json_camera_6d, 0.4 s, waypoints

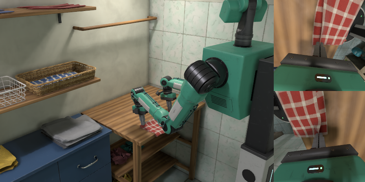R 241 131 1937, 15 96 24, -71 -7 70, 2. L 40 211 1744, 16 96 24, 71 6 -70, 2. Base. Camera 894, 0 -92 -38
{"right": {"position": [0.241, 0.131, 1.937], "rotation": [-0.685, 0.277, -0.674, -0.713, -0.068, 0.698], "gripper": 0.002}, "left": {"position": [0.040, 0.211, 1.744], "rotation": [0.683, -0.282, 0.674, 0.713, 0.056, -0.699], "gripper": 0.002}, "base": [0.000, 0.000, 0.000]}

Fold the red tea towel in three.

{"right": {"position": [0.239, 0.128, 1.936], "rotation": [-0.685, 0.278, -0.674, -0.713, -0.067, 0.698], "gripper": 0.017}, "left": {"position": [0.039, 0.211, 1.744], "rotation": [0.683, -0.291, 0.671, 0.713, 0.062, -0.699], "gripper": 0.017}, "base": [0.000, 0.000, 0.000]}
